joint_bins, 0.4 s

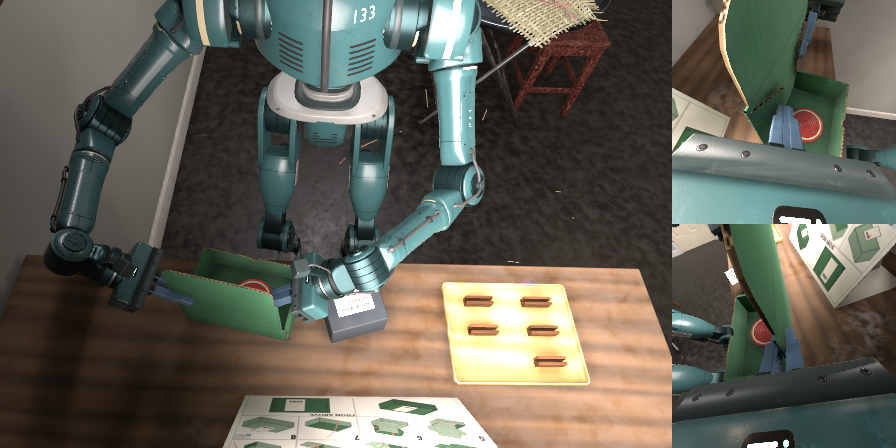R joints 38 44 -31 76 105 -80 -75, 520 -227 147, 8 81 -58, 99 -11 -1, 7. L joints 44 12 -46 80 76 -61 -55, 522 -80 154, 12 -82 -55, -99 -5 -14, 0. Torso joints 427. Base. Camera 814 25 939, -51 2 -86, -5 100 5

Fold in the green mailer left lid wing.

128 128 128 128 128 128 128 0 127 134 131 136 131 124 130 0 128 128 128 128
